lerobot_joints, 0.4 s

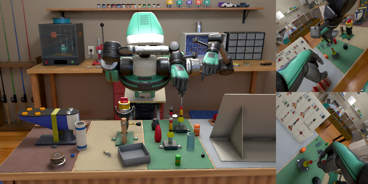R joints 134 -4 -92 78 -99 81 -110, 523 180 198, 1 -5 -100, 97 24 0, 3, tips 15 32 124, 16 56 125, 6 45 65, -10 42 58, -22 42 52. L joints 136 98 -78 128 109 -86 23, 398 304 244, -4 -17 -98, -96 26 0, 15, tips 16 -26 124, 15 -68 126, 7 -43 74, -10 -40 66, -21 -39 60. Torso joints 124. Base. Camera 1652 20 545, -96 -4 -29, -4 100 -1
{"right_j1.pos": 133.7, "right_j2.pos": -4.2, "right_j3.pos": -92.2, "right_j4.pos": 78.2, "right_j5.pos": -98.7, "right_j6.pos": 80.9, "right_j7.pos": -110.2, "right_grip.pos": 3, "right_thumb_x.pos": 15.1, "right_thumb_y.pos": 32.2, "right_thumb_z.pos": 124.4, "right_index_x.pos": 16.0, "right_index_y.pos": 55.9, "right_index_z.pos": 125.5, "right_middle_x.pos": 6.3, "right_middle_y.pos": 45.0, "right_middle_z.pos": 64.7, "right_ring_x.pos": -10.0, "right_ring_y.pos": 41.7, "right_ring_z.pos": 57.7, "right_little_x.pos": -22.0, "right_little_y.pos": 41.6, "right_little_z.pos": 51.9, "left_j1.pos": 135.9, "left_j2.pos": 98.1, "left_j3.pos": -78.1, "left_j4.pos": 127.5, "left_j5.pos": 109.1, "left_j6.pos": -85.8, "left_j7.pos": 23.1, "left_grip.pos": 15, "left_thumb_x.pos": 15.6, "left_thumb_y.pos": -25.8, "left_thumb_z.pos": 124.1, "left_index_x.pos": 15.4, "left_index_y.pos": -67.9, "left_index_z.pos": 125.6, "left_middle_x.pos": 6.6, "left_middle_y.pos": -43.0, "left_middle_z.pos": 74.0, "left_ring_x.pos": -9.8, "left_ring_y.pos": -40.3, "left_ring_z.pos": 66.0, "left_little_x.pos": -21.0, "left_little_y.pos": -39.2, "left_little_z.pos": 59.8, "t1.pos": 123.6, "forward.pos": 0.0, "left.pos": 0.0, "turn_left.pos": 0.0}

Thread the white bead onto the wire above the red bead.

{"right_j1.pos": 132.5, "right_j2.pos": -4.4, "right_j3.pos": -93.4, "right_j4.pos": 79.1, "right_j5.pos": -99.9, "right_j6.pos": 79.7, "right_j7.pos": -108.7, "right_grip.pos": 0, "right_thumb_x.pos": 16.0, "right_thumb_y.pos": 39.6, "right_thumb_z.pos": 122.5, "right_index_x.pos": 17.9, "right_index_y.pos": 48.6, "right_index_z.pos": 123.1, "right_middle_x.pos": 6.3, "right_middle_y.pos": 44.4, "right_middle_z.pos": 64.8, "right_ring_x.pos": -10.1, "right_ring_y.pos": 41.9, "right_ring_z.pos": 57.6, "right_little_x.pos": -21.7, "right_little_y.pos": 41.6, "right_little_z.pos": 51.8, "left_j1.pos": 135.9, "left_j2.pos": 98.1, "left_j3.pos": -78.1, "left_j4.pos": 127.5, "left_j5.pos": 109.1, "left_j6.pos": -85.7, "left_j7.pos": 23.0, "left_grip.pos": 15, "left_thumb_x.pos": 15.8, "left_thumb_y.pos": -26.5, "left_thumb_z.pos": 124.1, "left_index_x.pos": 15.4, "left_index_y.pos": -68.1, "left_index_z.pos": 125.5, "left_middle_x.pos": 6.5, "left_middle_y.pos": -43.4, "left_middle_z.pos": 73.7, "left_ring_x.pos": -9.8, "left_ring_y.pos": -40.4, "left_ring_z.pos": 65.5, "left_little_x.pos": -21.5, "left_little_y.pos": -39.2, "left_little_z.pos": 59.1, "t1.pos": 123.7, "forward.pos": 0.0, "left.pos": -0.1, "turn_left.pos": 0.0}
